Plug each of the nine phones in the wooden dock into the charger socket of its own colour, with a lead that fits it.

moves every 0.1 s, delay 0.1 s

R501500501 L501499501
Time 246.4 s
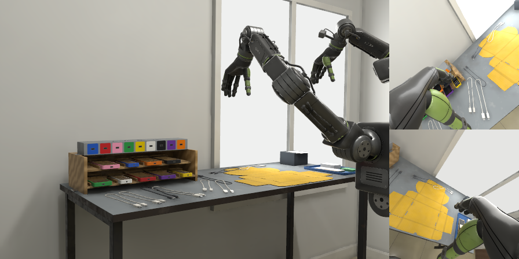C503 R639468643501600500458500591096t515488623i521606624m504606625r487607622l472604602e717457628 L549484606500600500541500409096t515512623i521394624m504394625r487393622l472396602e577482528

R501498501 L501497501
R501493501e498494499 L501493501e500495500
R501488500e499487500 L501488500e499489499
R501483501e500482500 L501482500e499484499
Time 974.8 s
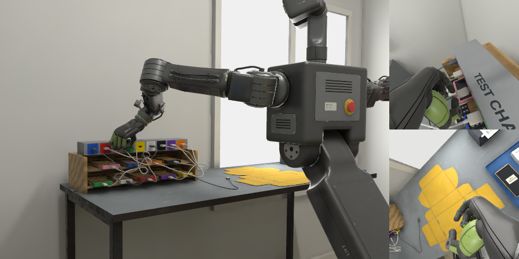C503 R636511700423541451500577564009t517530607i518564608m506544574r490540566l479539559e704478636 L434541612478593531580499560003t518466606i518440608m506456574r490460566l479461560e474475540

hold
L500500499502501501500
hold
L500499498t500495500i501505500
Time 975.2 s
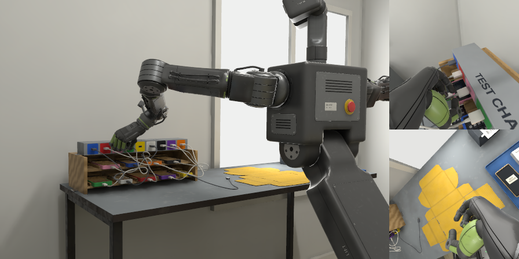C503 R636511700423541451500577564009t517530607i518564608m506544574r490540566l479539559e704478636 L434542613474589538582500557003t518466606i518440608m506456574r490460566l479461560e474476537

hold
Li501506500
Li500506499
Li500505499
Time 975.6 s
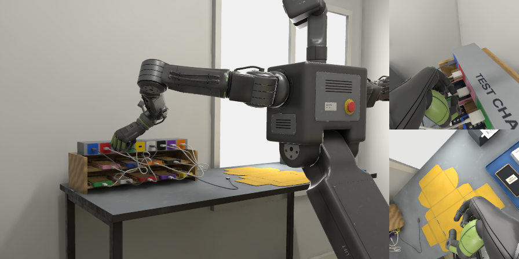C503 R636511700423541451500577564009t517530607i518564608m506544574r490540566l479539559e704478636 L434542612474589538582500557000t518462606i519445608m506456574r490460566l479461560e474476537

Lt500503500i501505499
Li501505499
Li501505498
Lt500496499i500503498r500500499
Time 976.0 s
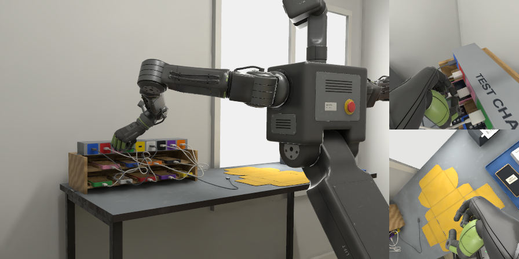C503 R636511700423541451500577564009t517530607i518564608m506544574r490540566l479539559e704478636 L434542612474589538582500557000t518465607i519449609m506456574r490460566l479461560e474476537

Lt500491496i501506495m500500498r500500497l500500498
Lt501488494i502509493m501500497l501500497
Lt501488494i502510493r500500497
L500499500m500500497r500500497l501499497
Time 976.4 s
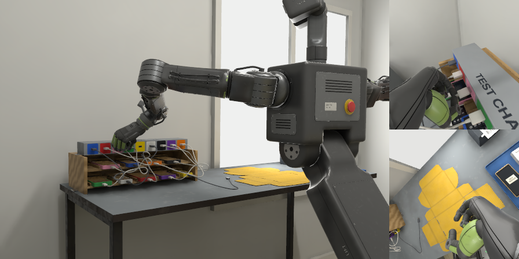C503 R636511700423541451500577564009t517530607i518564608m506544574r490540566l479539559e704478636 L434542612474589538582500557000t518461605i519449607m506456572r490460564l479461558e474476537

L499499502m500500497r500500497
L498498504i502510494m500500497r500500497l500500498
L497498506m500500497r500500497l500500498
L496498508m500500497l500500498
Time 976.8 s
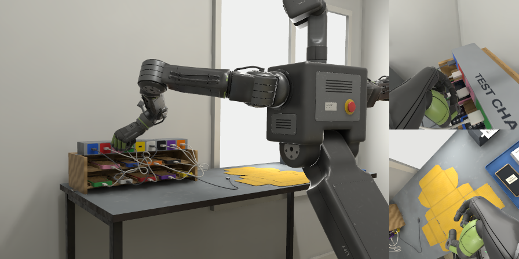C503 R636511699423541451500577564009t517530607i518564608m506544574r490540566l479539559e704478636 L433542613474589537582500557000t518460605i520450607m507456569r490460561l479460555e474476538

L495498510m500500497r500499497l500499498
L495498512m500500497l500499498
L494499513m500500497e502497511
L495499511m500499498r499499499l500499499
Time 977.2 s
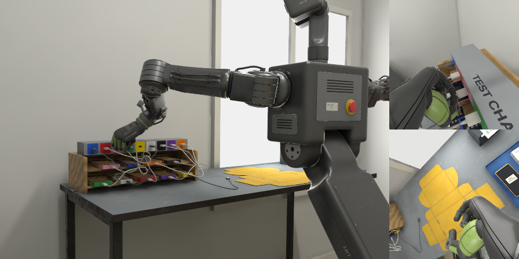C503 R636511699423541451500576564009t517530607i518564608m506544574r490540566l479539559e704478636 L433542614474589537582500558000t518459605i519450607m507456565r491459557l479459552e474476540

hold
Lr499499499
Lr500498499
hold
L498498509
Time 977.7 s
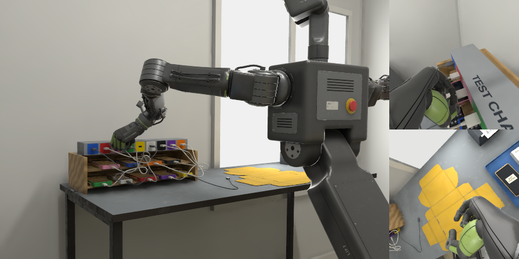C503 R636511699423541451500576565009t517530607i518564608m506544574r490540566l479539559e704477636 L432542614474589537582500558000t517459604i519450607m507455563r490457556l478458551e474475541

L499498505
L501498502
L502498500
L502498500t501493497i502508495m500500501r500500501
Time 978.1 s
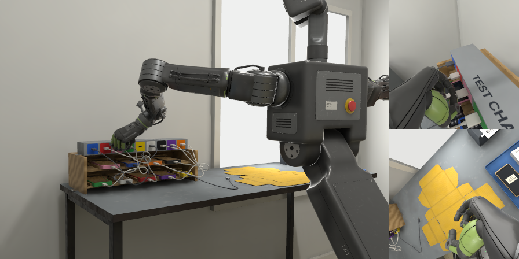C503 R636511699423541451500577564009t517530607i518564608m506544574r490540566l479539559e704477636 L432542614474589538582500557000t518459605i519450607m507455563r490457556l478458551e474475539

Lt500501500i500499498m500500502r500501502l501501503
Lt500509502i499489500m500500506r500502505l501502507
Lt500512502i498486501m500501506r500502508l500502505
Lt500512502i498487501
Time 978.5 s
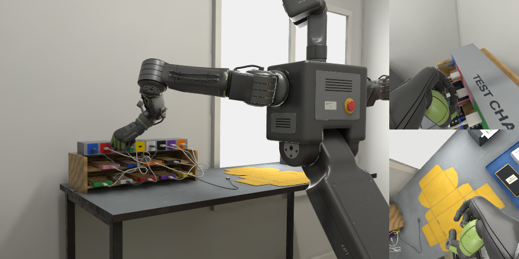C503 R636511700423541451500577564009t517530607i518564608m506544574r490540566l479539559e704477636 L433542614474589538582499557000t517461605i519446607m507455565r490458558l479460554e474475539

Lt500506501i499494501m499500505r500501505l500500502
L500499498t500501500i500499500m499501505r500500502
Lr500500501
L501497497m500500502l501500501
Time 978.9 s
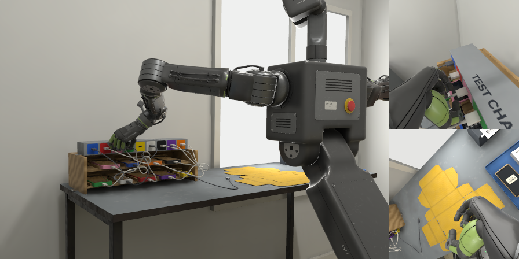C503 R636511700423541451500577564009t517530607i518564608m506544574r490540566l479539559e704477636 L433542614474589538582500557012t518472607i517434608m506456572r490460566l478461558e474475539

L502493496
L504490493
L506490490
L505493491
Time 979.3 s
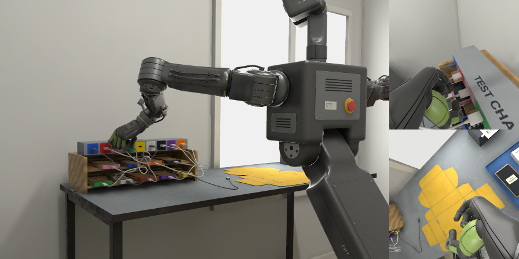C503 R636511700423541451500577564009t517530607i518564608m506544574r490540566l479539559e704477636 L434539612474589538582500557011t517471606i518434608m506456574r490459566l479461559e474474537

L502496496
hold
hold
hold
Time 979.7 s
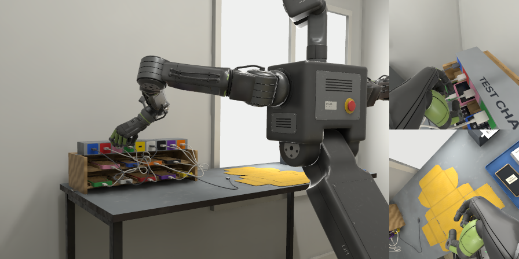C503 R636511700423541451500577564009t517530607i518564608m506544574r490540566l479539559e704477636 L435537610474589538582500557011t517471606i518434608m506456574r490459566l479461559e474474534

hold
L507497489
L514494480
L520490480500501500500
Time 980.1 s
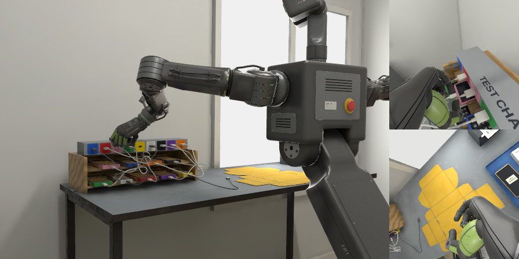C503 R636511700423541451500577564009t517530607i518564608m506544574r490540566l479539559e704477636 L436537609474589537582500557011t517471606i518434608m506456574r490459566l479461559e474474533

L526487486500502500500t500503500i500497500
L538490503500503500500
L550495519500505500500e503489525
L557499527500506500500
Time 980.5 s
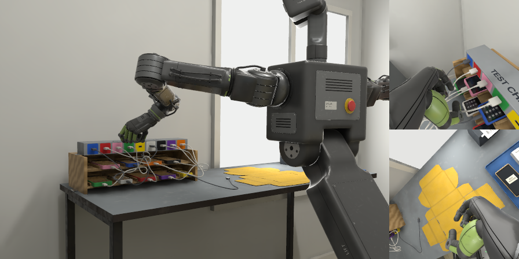C503 R636511699423541451500577564009t517530607i518564608m506544574r490540566l479539559e704477636 L448533604475589538584500555014t517473606i518432608m506456574r490459566l479461559e473473527

L558500527500506500500
L558501526500506499500
L558501526500507499500
L558501526500507500500
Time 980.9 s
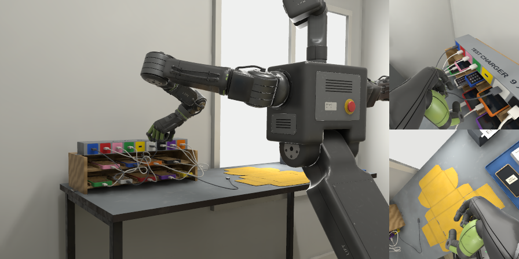C503 R636511700423541451500577564009t517530607i518564608m506544574r490540566l479539559e704478636 L477533618479589540589500546015t517474606i518432608m506456574r490459566l479461559e478469550

L557502526500506500500e521497550
L557504526500506499500e525497549
L557506526500507499500
L555510525501507500500
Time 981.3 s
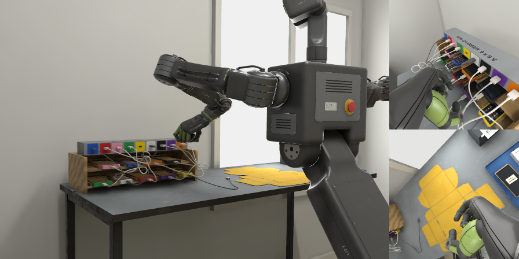C503 R636511700423541451500577564009t517530607i518564608m506544574r490540566l479539559e704478636 L500535629482589542592500538015t517474606i518432608m506456574r490459566l479461559e485468566

L553516523501506500500e536503544
L550525522500506499500e539505541
L547533521500507499500
L543538521500507500500
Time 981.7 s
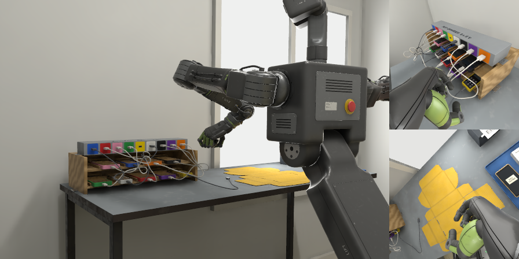C503 R636511700423541451500577564009t517530607i518564608m506544574r490540566l479539559e704478636 L524542640486589543596500529015t517474606i518432608m506456574r490459566l479461559e501470586

L539537522501506500500e532536525
L529536526501506499500
L518533529500506499500e523534512
L507526528500505500500e514533505
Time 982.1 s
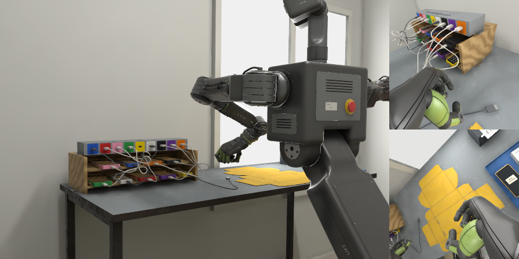C503 R636511700423541451500577564009t517530607i518564608m506544574r490540566l479539559e704478636 L542561653491589544598500519015t517474606i518432608m506456574r490459566l479461559e518488599

L500519523501504500500e507531500
L497514518501503500500e506527499
L496511514e505523498
L497505507501501500500e502513498
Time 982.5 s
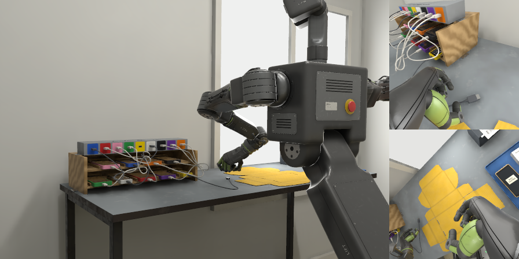C503 R636511700423541451500577564009t517530607i518564608m506544574r490540566l479539559e704478636 L544569662494589545599500514015t517474606i518432608m506456574r490459566l479461559e520498599

hold
hold
L499499499500500500500
L499499499
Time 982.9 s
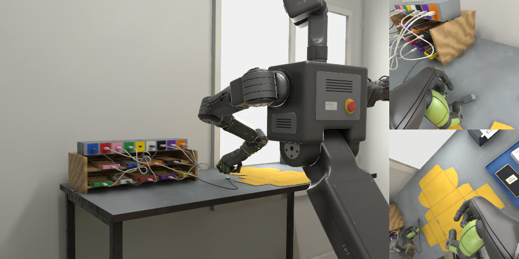C503 R636511700423541451500577564009t517530607i518564608m506544574r490540566l479539559e704478636 L543571664494589545599500513015t517474606i518432608m506456574r490459566l479461559e521501598

L499499499499500500500
L500501503495501499500e505506501
L500504507490501499500e510511501
L500506508487502499500e516514503
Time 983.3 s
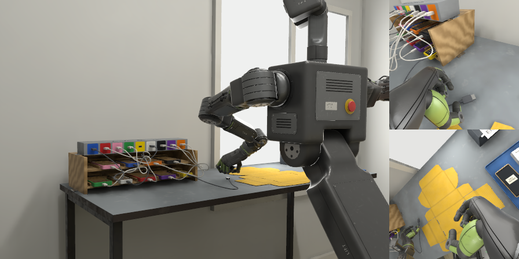C503 R636511700423541451500577564009t517530607i518564608m506544574r490540566l479539559e704478636 L543572666495591540599500513015t517474606i518432608m506456574r490459566l479461559e523503598

L500506509486502499500e520513504
L500507508487501498500e522512504
L500509506489501498500e522512503
L500509503
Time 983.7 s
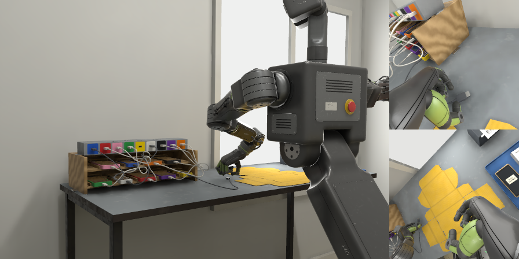C503 R636512700423541451500577564009t517530607i518564608m506544574r490540566l479539559e704478636 L543575669498597523599500511015t517474606i518432608m506456574r490459566l479461559e529508600

L500509500499501500500
L499507499
L499505499
hold
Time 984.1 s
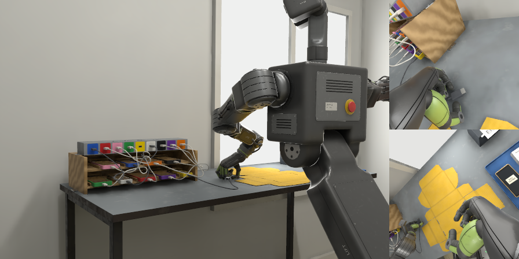C503 R636511700423541451500577564009t517530607i518564608m506544574r490540566l479539559e704478636 L543580670499598517600500509015t517474606i518432608m506456574r490459566l479461559e533511600

hold
hold
Lt500501501i499501500
L499501498t500496501i500505500
hold
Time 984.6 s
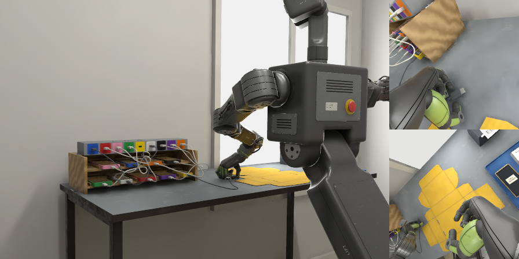C503 R636511700423541451500577564009t517530607i518564608m506544574r490540566l479539559e704478636 L543580670499598518600499509015t517474606i517432608m506456574r490459566l479461559e533511600

Li500505500
Li500505500
Lt500497500i500505500
Lt500497500i501505500
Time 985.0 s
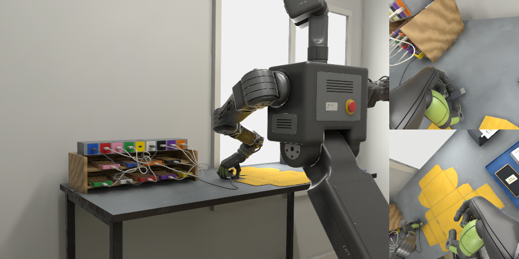C503 R636511700423541451500577564009t517530607i518564608m506544574r490540566l479539559e704478636 L544580670499598518600499509009t517471606i518438608m506456574r490459566l479461559e533511600

Lt500502500i501505500
Li501505500
Lt500499499i500501499
Lt500492498i500503497m500500498r500500498l500500499
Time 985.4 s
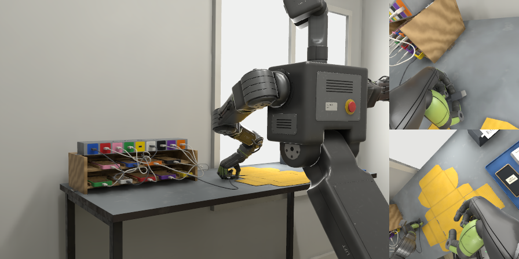C503 R636511700423541451500577564009t517530607i518564608m506544574r490540566l479539559e704478636 L543580670499598518600499509008t518472606i519443608m506456574r490459566l479461559e533511600

Lt501488497i501507496m500500497r500500497l500500497
Lt501489496i502509495m500500497
L499500498t501490496i502511495m500500497r500500497l501500498
L498496499i502512494m500500497r500500497l501499498
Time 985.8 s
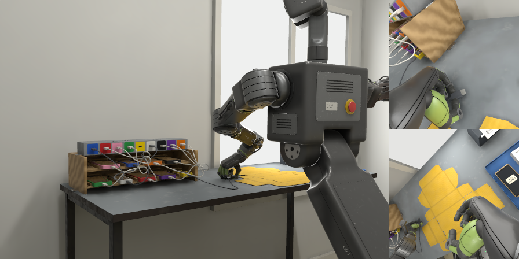C503 R636511700423541451500577564009t517530607i518564608m506544574r490540566l479539559e704478636 L544580670499598518600500509004t518468606i519441608m506456571r490460563l479461556e533511600

L498492499m500500497l501499498
L499488499t500492496i502510494m500500497r500500497l500500498
L500486498t500496497i502507496m500500497l500500498
L500484498t499497498i501506497m500500497r500499497l500500498
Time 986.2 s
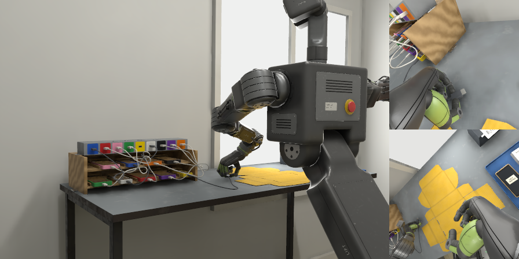C503 R636511700423541451500577564009t517530607i518564608m506544574r490540566l479539559e704478636 L543576670499598518600500509004t518468607i518441608m506456567r490460560l479460554e532509600

L500484498m500500497l500499498
L499489499m500500497
Lm500499498r499499498
hold
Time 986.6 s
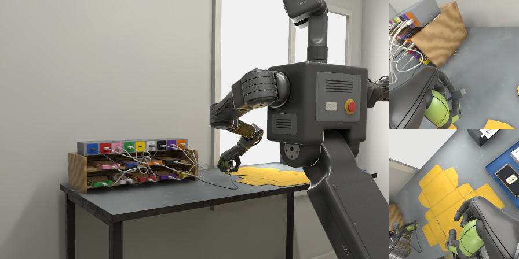C503 R636511700423541451500577564009t517530607i518564608m506544574r490540566l479539559e704478636 L543571670499598518600500509004t518468607i518441609m506456563r490459557l479459552e530506600

L500499498
hold
L500498497t500496498i502508496r500499500l500499500
L502495489500498501500t500493496i502511494
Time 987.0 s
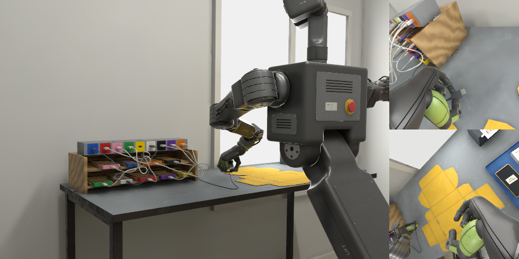C503 R636511700423541451500577564009t517530607i518564608m506544574r490540566l479539559e704478636 L543571669499598518600500509005t518468607i518441609m506455563r490458556l478459551e530506600

L505491479500497501500t500492495i502511493
L507487471500497500500t500491495i502513493
L507485465500496500500t500489495
L508482457500494500500t500487493i503516491
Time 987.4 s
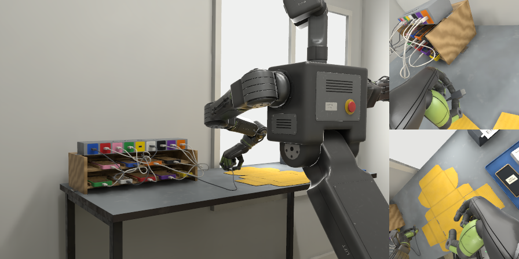C503 R636511700423541451500577564009t517530607i518564608m506544574r490540566l479539559e704478636 L546567658497598518599501514005t518468607i518441609m506455563r490457556l478458551e523505598

L508478450500493500500t501485492i504517489e481486495
L504476445500492500500t501483490i504519487e480471497
L498476443500491501500t502481489i504521485e481462497
L490476443499490501500t502479487i505522483e482456495
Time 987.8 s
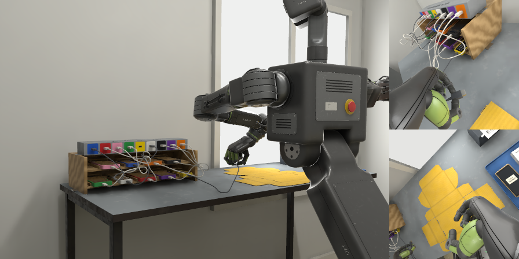C503 R636511700423541451500577564009t517530607i518564608m506544574r490540566l479539559e704478636 L548558638495598518597501524004t517468607i518441609m506455563r490457556l478458551e516499596

Re499500501 L482476446499490500500e481449491
L472477452499490500500i505522484e481444485
L464477456498489501500r500499499e480442478
L458477459498489501500e479445470
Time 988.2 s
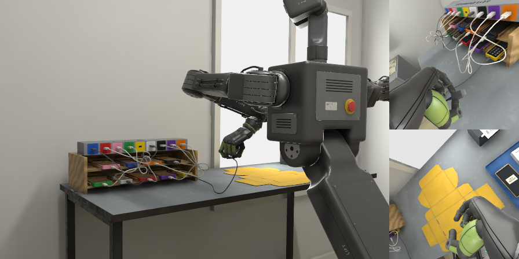C503 R636511700423541451500577564009t517530607i518564608m506544574r490540566l479539559e704478636 L536547614490598517592503539004t517467607i518441609m506455563r490457556l478458551e504471589

L455477462499489500500e473460462
L451478466499490500500e466476454
L448480470499492501500
L446483474499493501500
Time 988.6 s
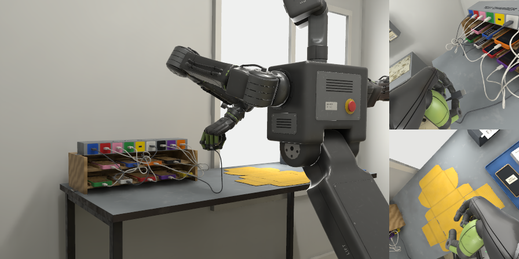C503 R636511700423541451500577564009t517530607i518564608m506544574r490540566l479539559e704478636 L515538599487598515585503552004t517467607i518441609m506455563r490457556l478458551e490458568

L444484479499494501500
L445486487500494501500
L446490497500495501500
L449496513
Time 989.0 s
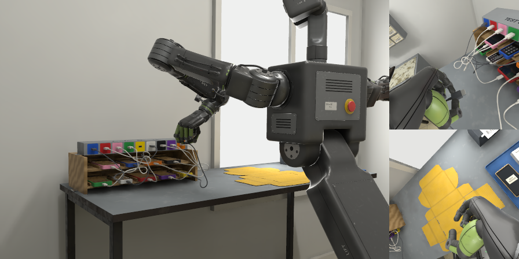C503 R636511700423541451500577564009t517530607i518564608m506544574r490540566l479539559e704478636 L491532593486598513581503559004t517467607i518441609m506455563r490457556l478458551e480458546

L451501527
L452504536
L454505539500500501500
L459507539
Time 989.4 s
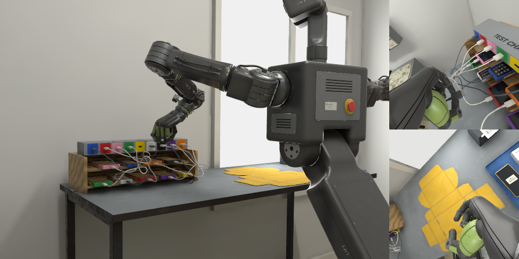C503 R636511700423541451500577564009t517530607i518564608m506544574r490540566l479539559e704478636 L472533605486598513580504560004t517467607i518441609m506455563r490457556l478458551e479461546

L466508536
L476508529
L484507523
L489505518
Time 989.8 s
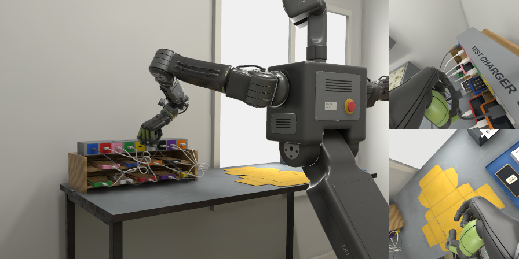C503 R636511700423541451500577564009t517530607i518564608m506544574r490540566l479539559e704478636 L459537619486598512580504560004t517467607i518441609m506455563r490457556l478458551e481465556

L492504513t502481489i505521485m500500499l500500499
L495502507t501485492i504517488m500499499r500500499
Lt501490495i503513492m500499498
Lt501491495m500500499
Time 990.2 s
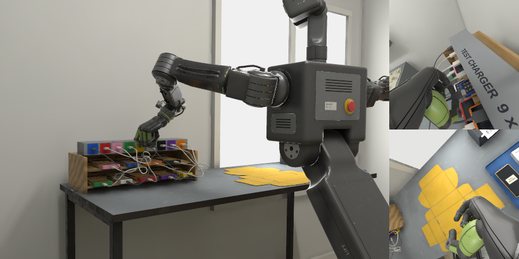C503 R636511700423541451500577564009t517530607i518564608m506544574r490540566l479539559e704478636 L456539625485598513580504559005t517468607i518441609m506455562r490457555l478458550e483467562

hold
Lm500500501
L500500499
hold
